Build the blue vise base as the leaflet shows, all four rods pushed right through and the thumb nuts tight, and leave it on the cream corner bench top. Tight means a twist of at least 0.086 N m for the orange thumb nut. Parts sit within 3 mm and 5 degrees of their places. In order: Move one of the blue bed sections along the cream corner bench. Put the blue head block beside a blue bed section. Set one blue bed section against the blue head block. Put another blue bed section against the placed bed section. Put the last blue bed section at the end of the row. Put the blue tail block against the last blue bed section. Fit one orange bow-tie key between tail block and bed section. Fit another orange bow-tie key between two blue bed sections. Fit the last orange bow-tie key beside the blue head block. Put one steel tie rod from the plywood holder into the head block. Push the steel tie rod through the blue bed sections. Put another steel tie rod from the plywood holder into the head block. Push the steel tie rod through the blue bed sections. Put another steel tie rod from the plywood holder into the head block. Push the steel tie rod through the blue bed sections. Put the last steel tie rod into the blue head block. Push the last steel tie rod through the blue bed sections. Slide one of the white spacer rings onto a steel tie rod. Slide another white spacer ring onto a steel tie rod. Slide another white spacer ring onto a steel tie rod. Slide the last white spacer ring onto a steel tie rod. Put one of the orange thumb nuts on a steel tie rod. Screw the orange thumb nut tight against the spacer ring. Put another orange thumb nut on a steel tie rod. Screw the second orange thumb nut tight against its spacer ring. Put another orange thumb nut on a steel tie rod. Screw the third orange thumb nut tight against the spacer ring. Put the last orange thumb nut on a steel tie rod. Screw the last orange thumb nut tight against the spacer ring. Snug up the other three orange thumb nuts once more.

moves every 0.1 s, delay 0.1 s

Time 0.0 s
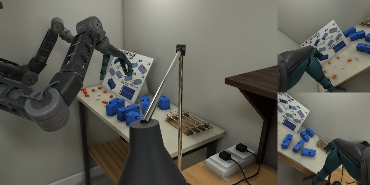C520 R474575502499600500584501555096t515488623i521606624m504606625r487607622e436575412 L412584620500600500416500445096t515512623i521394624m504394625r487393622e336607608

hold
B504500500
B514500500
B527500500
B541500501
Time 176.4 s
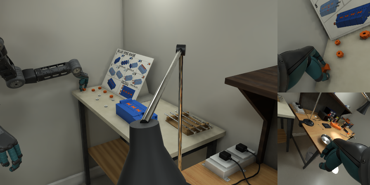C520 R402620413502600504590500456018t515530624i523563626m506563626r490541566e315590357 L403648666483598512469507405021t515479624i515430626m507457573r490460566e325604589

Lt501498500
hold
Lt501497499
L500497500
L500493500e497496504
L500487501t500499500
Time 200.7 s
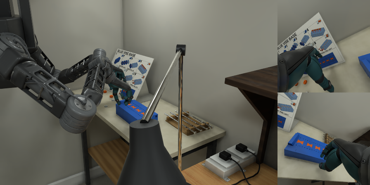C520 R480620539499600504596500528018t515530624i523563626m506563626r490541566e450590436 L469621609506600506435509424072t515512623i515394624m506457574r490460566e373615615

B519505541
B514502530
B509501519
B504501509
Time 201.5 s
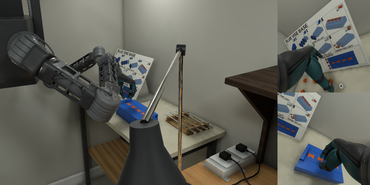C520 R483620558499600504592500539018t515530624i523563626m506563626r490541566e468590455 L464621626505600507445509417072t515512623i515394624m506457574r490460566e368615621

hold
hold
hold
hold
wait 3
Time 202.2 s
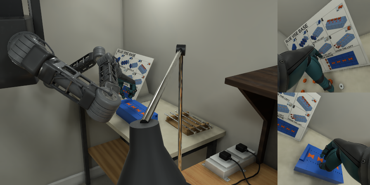C520 R483620558499600504592500539018t515530624i523563626m506563626r490541566e468590456 L464621626505600507445509417072t515512623i515394624m506457574r490460566e368615621

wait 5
R503501499 Lt500498501i500501501
R516503494500499500500 Lt500485501i499512502
R532507488499498500500 Lt500483499
R547510482499497500500 Li500514495
R556512479500497500500 Lt500492492i500511491
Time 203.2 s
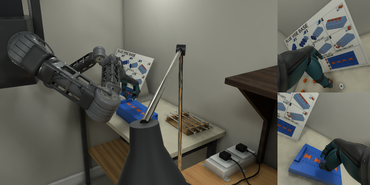C520 R490621556499600504591500541018t515530624i523563626m506563626r490541566e468588452 L464621626505600507445509417053t515499624i515404626m506457574r490460566e368615621

R560513478500497499500 Lt501489485i501513483
R561513478499497499500 Lt501491486i501511487
R561513478499497499500e503489493 Lt501489491i502510493
R560512478500497499500 Lt501490496i501510498
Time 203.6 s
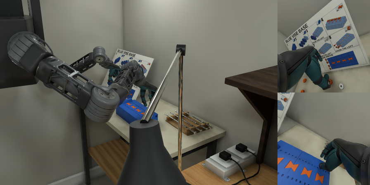C520 R515627547499600502589500545018t515530624i523563626m506563626r490541566e468585446 L464621626505600507445509417031t516485610i516422609m506457574r490460566e368615621

R560512477500497499500 Lt501491499i501505500
R557514479500497499500 Lt500498500i500504500
R542518485 Lt500501500i500502500
R523521491499499500500 Lt500501500
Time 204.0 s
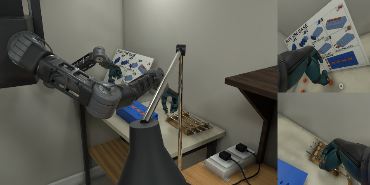C520 R543633536499600502587500549018t515530624i523563626m506563626r490541566e471582448 L464621626505600507445509417017t517476607i517431608m506457574r490460566e367615621

R508515497499499500500 Lt500501500
R502506500 Lt500497499i500504499m500500499r500500499
Lt500497500i500501500m499500500r500500501
Lt500497499i500502499m500500499r501500500
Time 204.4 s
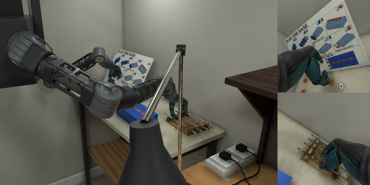C520 R547638535499600501587500550018t515530624i523563626m506563626r490541566e471583449 L464621626505600507445509417015t517475606i517434607m506457574r490460565e367615621

Lt501499500i500498500m500500501r500500501
hold
hold
R505502490
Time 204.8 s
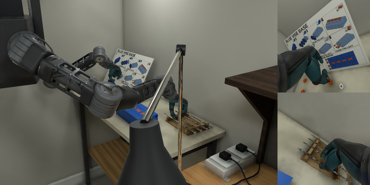C520 R546638535499600501587500550018t515530624i523563626m506563626r490541566e471583449 L464621626505600507445509417014t518473606i517433607m506457575r490460566e367615621

R509504482500501499500t500501500i500498500m500499500
R508510485t500505499i500496499m500497499r500500499
R504515493t500501500i500498499m500499499r500499500
R500512500
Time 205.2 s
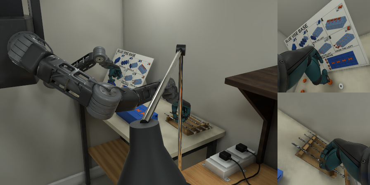C520 R549641530500600501587499549013t515533624i523561625m506561625r490540566e470583447 L464621626505600507445509417014t518473606i517432607m506457575r490460566e368615621

R500504500i500501500
hold
Rt500504500i500496500m500496500r500501500
Rt500505500
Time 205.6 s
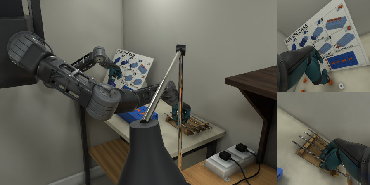C520 R549643530500600501587499549014t515532624i523561625m506562625r490540566e470584448 L464621626505600507445509417014t518473606i517432607m506457575r490460566e367615621

Rt500505500i500496500
R500500500t500504500i500496500m500496500
Rt500504500i500496500m500496501
Rt500499500i500499500m500496501
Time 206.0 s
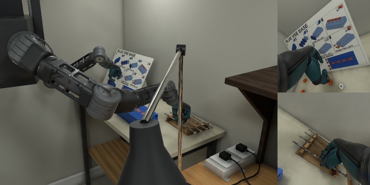C520 R549643530500600501587499549004t515537625i524556625m506556625r490541566e470584448 L464621626505600507445509417014t518473606i517432607m506457575r490460566e367615621

Rt500502499i500499499m500500499
Rt501508498i499497499m500499498r500500498
Rt501513496i499496499m500497498r500500497
Ri499495498m500496498r500500497
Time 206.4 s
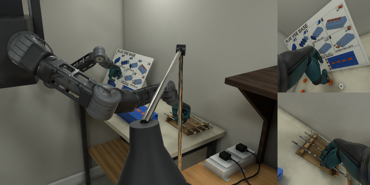C520 R549643530500600501587499549003t515538624i524556625m506556625r490541565e470584448 L464621626505600507445509417014t518473606i517432607m506457575r490460566e367615621

Ri499493497m500494497r500500497
Rr500500497
Ri499494498r500500497
R500498500m499495498r500501497
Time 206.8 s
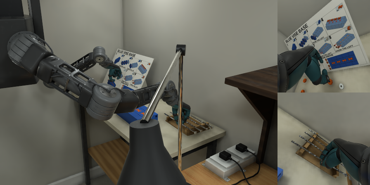C520 R549643530500600501587499549001t515539624i524555625m507555625r490541561e470584448 L464621626505600507445509417014t518473606i517432607m506457575r490460566e367615621

R500487500
R500473500r500501497
R500457499e506483491
R497448496499501500500
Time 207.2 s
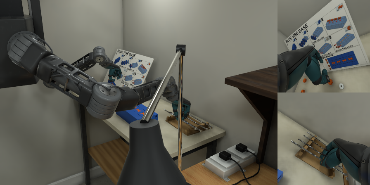C520 R549636530500600501587499549002t515539624i524555625m506556625r490542557e470582447 L464621626505600507445509417014t518473606i517432607m506457575r490460566e367615621

R488456483496502498500r500501499
R478473469493504496500
R468489456490505495500
R464498451489506494500
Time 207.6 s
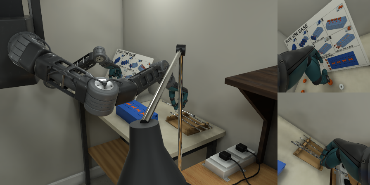C520 R543620520505600494589498545002t515539624i524555625m506556625r490543556e469575437 L464621626505600507445509417014t518473606i517432607m506457575r490460566e368615621

R466506453490506495500
R470515460491505496500
R481531476494503497500
R490543492497501499500e495507498
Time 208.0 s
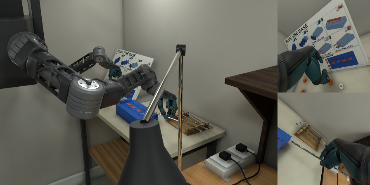C520 R529626500512597479592497538002t515539624i524555625m506556625r490543556e459570419 L464621626505600507445509417014t518473606i517432607m506457575r490460566e368615621

R494535504
R496518508
R497507506
hold
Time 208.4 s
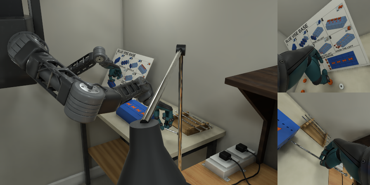C520 R527636502511597478592498538002t515539624i524555625m506556625r490543556e459573421 L464621626505600507445509417014t518473606i517432607m506457575r490460566e368615621

hold
R500499500
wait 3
R496497503497503498500
R492494506495506496500
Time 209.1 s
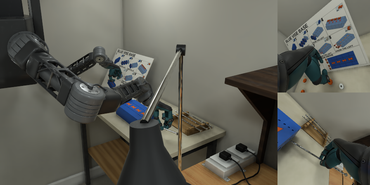C520 R527636502511597478592498538002t515539624i524555625m506556625r490543556e459573421 L464621626505600507445509417014t518473606i517432607m506457575r490460566e368615621

R491494508495506496500
R494495505495505497500
R496497503497503498500
R498500502
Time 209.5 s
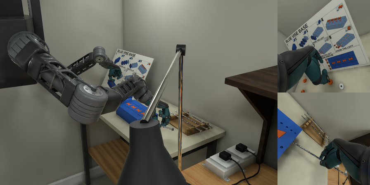C520 R524634505515594470595495531002t515539624i524555625m506556625r490543556e461576426 L464621626505600507445509417014t518473606i517432607m506457575r490460566e368615621

hold
R500500501
hold
R499498500
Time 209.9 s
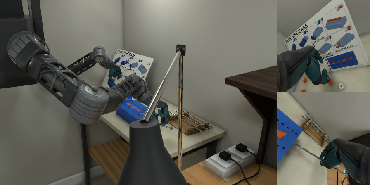C520 R523634505515594470595495530002t515539624i524555625m506556625r490543556e462577426 L464621626505600507445509417014t518473606i517432607m506457575r490460566e368615621

hold
R499498500
R499499500501499501500
hold
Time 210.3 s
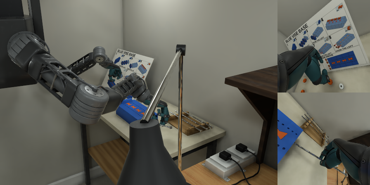C520 R523633505515594470595495531002t515539624i524555625m506556625r490543556e461576426 L464621626505600507445509417014t518473606i517432607m506457575r490460566e368615621

R500500500502499501500
R501501500503498502500
R504504500505496503500
R506508499507495504500
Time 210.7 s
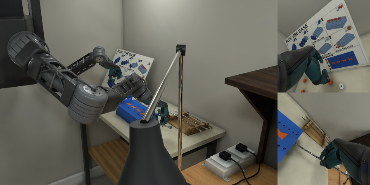C520 R523634505513596475594496534002t515539624i524555625m506555625r490543556e461575424 L464621626505600507445509417014t518473606i517432607m506457575r490460566e368615621

R507509499507495505500
R507509499507495505500
R507509500508495504500
R506509500507495504500t502511497i498493498
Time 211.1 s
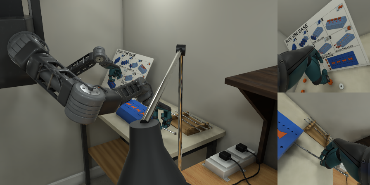C520 R526638506508599486591499540002t515539624i524555625m506555625r490543556e459574421 L464621626505600507445509417014t518473606i517432607m506457575r490460566e368615621

R506509501507495504500
R506508502507495504500
R504507502506496503500
R503506503505497502500
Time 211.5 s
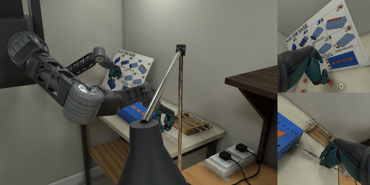C520 R528642507503600496589500546002t515539625i524555626m506555625r490543556e458574421 L464621626505600507445509417014t518473606i517432607m506457575r490460566e368615621

R503507504504497502500
R503507504504497502500
hold
R500501500501500501500
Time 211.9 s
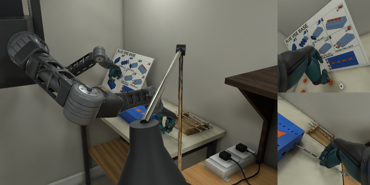C520 R529644508500600501587499550002t515539625i524555626m506555625r490543556e459574421 L464621626505600507445509417014t518473606i517432607m506457575r490460566e368615621

hold
hold
hold
R493500511
R486500523
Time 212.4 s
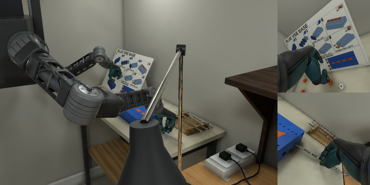C520 R529644508500600501587500549002t515539625i524555626m506555625r490543556e459574421 L464621626505600507445509417014t518473606i517432607m506457575r490460566e368615621

R483501529
R484501528
R483501527e506508513
R484501525t501509497i499496498m500496498
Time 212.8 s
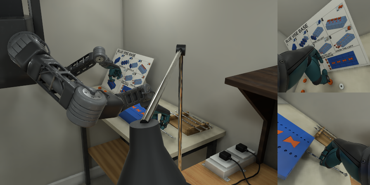C520 R522644520500600501587500549002t515539625i524555626m506555625r490543556e461579427 L464621626505600507445509417014t518473606i517432607m506457575r490460566e368615621

R490500516t500503499i500499499m500499499
Rt500499500i500501500m500501500
Rt500497500i500503500m500503500
Rt500495500i500505500m500505500
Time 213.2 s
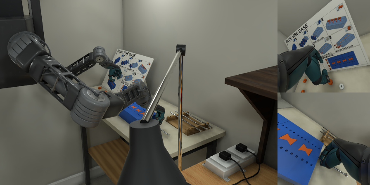C520 R518644526500600501587500549004t515538625i524556625m506556625r490543556e462581429 L464621626505600507445509417014t518473606i517432607m506457575r490460566e368615621

Rt500491500i500509500m500509500r500498504
Rt500493499i500507500m500505500r500497506
Rr500498507
Rt500499500r500500505
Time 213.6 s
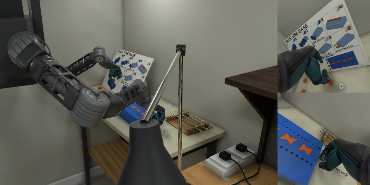C520 R518645526500600501587500549020t515529624i524564625m506564625r490540561e462581429 L464621626505600507445509417014t518473606i517432607m506457575r490460566e368615621

Rr500500504
R502500498i500499500
R508500487504499502500t500501500
R516500474508499505500
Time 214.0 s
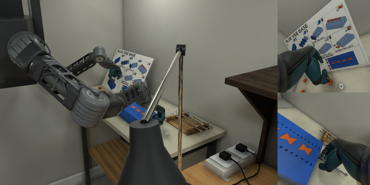C520 R519645525499600502587500550021t515529625i524564625m506564625r490540566e461580428 L464621626505600507445509417014t518473606i517432607m506457575r490460566e368615621

R524501460510499507500
R529500453513499508500
R530500451514499508500
R529500452513499507500e492493488
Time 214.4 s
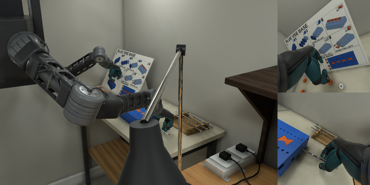C520 R527645511490598515586501551020t515529624i524564625m506564625r490540566e458574420 L464621626505600507445509417014t518473606i517432607m506457575r490460566e368615621

R522500460512499506500e493501493
R512501470510499505500
R499502485
R488502500502500501500
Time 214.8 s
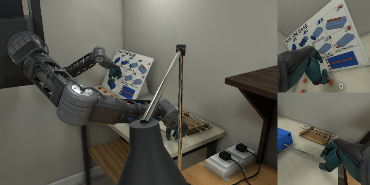C520 R537645493481593532585500552020t515529624i524564625m506564625r490540566e454572416 L464621626505600507445509417014t518473606i517432607m506457575r490460566e368615621

R482501514
R481501524
R481500531
R479499535
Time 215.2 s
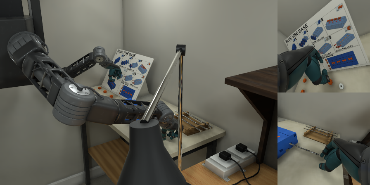C520 R530645498480592533586500552020t515529624i524564625m506564625r490540566e454572415 L464621626505600507445509417014t518473606i517432607m506457575r490460566e368615621

R478500537
R478500537
R479499535
R480500531
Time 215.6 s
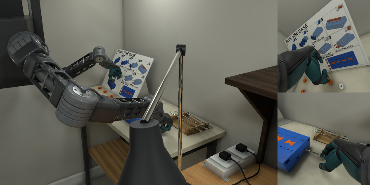C520 R521645514480592533585500552020t515529624i524564625m506564625r490540566e455574417 L464621626505600507445509417014t518473606i517432607m506457575r490460566e368615621

R485500523
R491500515
R496500507
Ri500501500
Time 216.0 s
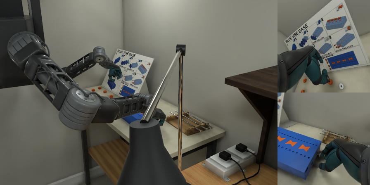C520 R515645524480592533585500552020t515529624i524564625m506564625r490540566e456578420 L464621626505600507445509417014t518473606i517432607m506457575r490460566e368615621

hold
R500500500
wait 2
R498498499
R496497499
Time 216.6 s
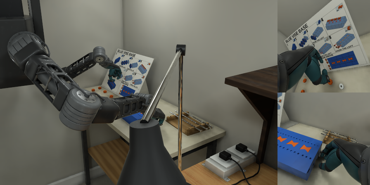C520 R514645524480592533585500552020t515529624i524565625m506564625r490540566e456578421 L464621626505600507445509417014t518473606i517432607m506457575r490460566e368615621

R496498501
R497500503
R498501503
R498503502
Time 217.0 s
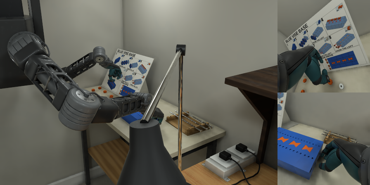C520 R513644525480592533585500552020t515529624i524565625m506564625r490540566e456578420 L464621626505600507445509417014t518473606i517432607m506457575r490460566e368615621

R499504501
R499504501
R499503501
R500503501
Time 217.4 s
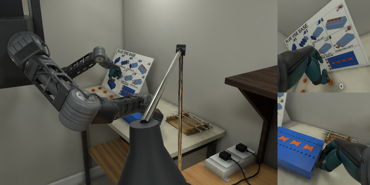C520 R512646525480592533585500552020t515529624i524565625m506564625r490540566e456579420 L464621626505600507445509417014t518473606i517432607m506457575r490460566e368615621

R502500500
R504497500
R503496502
R500498504
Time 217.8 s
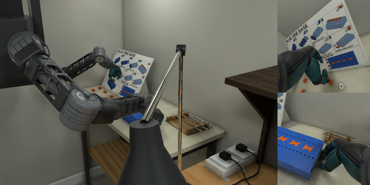C520 R513645526480592533585500552020t515529624i524565625m506564625r490540566e456579421 L464621626505600507445509417014t518473606i517432607m506457575r490460566e368615621

hold
R499500501
hold
Ri500499500
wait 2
R506494494499500500500
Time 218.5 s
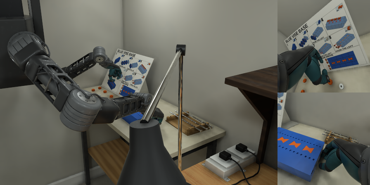C520 R513645526480592533585500552020t515529624i524564625m506564625r490540566e456579421 L464621626505600507445509417014t518473606i517432607m506457575r490460566e368615621

R515487489498500499500t500501500m500501500e505488498
R529474495494501497500t500505499i500498500m500498500r500500499
R540467506490501495500t501510498i499496499m500496499r500500497
R551474517488501493500t500499500i500500501m500499500r500500501
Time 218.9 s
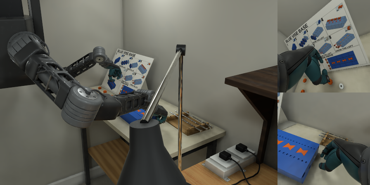C520 R522638524483595528586500552016t515532624i524563625m506563625r490540565e461576425 L464622626505600507445509417014t518473606i517432607m506457575r490460566e368615621

R558488520487501492500t500496501i500501501m500501501r500500501
R562496520486501492500i501502500
R560501518486501492500
R544511514490501494500
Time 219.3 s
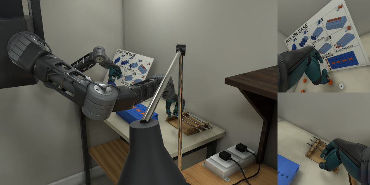C520 R544633531492599511586501551017t515531624i524563626m506563625r490540566e469579441 L464621626505600507445509417014t518473606i517432607m506457575r490460566e368615621

R524520508494501496500
R509517502497501497500
hold
hold
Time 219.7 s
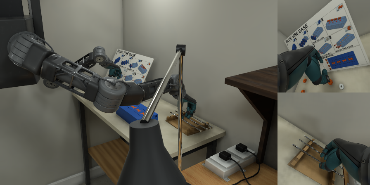C520 R556638534498600501587501550018t515531624i524563625m506563626r490540566e474580456 L464621626505600507445509417014t518473606i517432607m506457575r490460566e368615621

hold
R500501500
hold
hold
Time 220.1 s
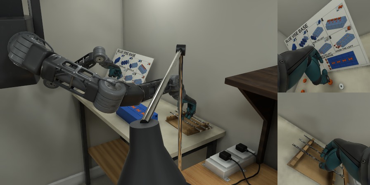C520 R557638534499600501587500550018t515531624i524563625m506563626r490540566e474581455 L464621626505600507445509417014t518473606i517432607m506457575r490460566e368615621

hold
R501505500t500503499m500498499
R502509499t500508498i499498499m500496498r500500499
R501511499t500502500i499500500m500499500r500500501e500500502
R501510499500499499500t500504499i499498500m500498500r500500499
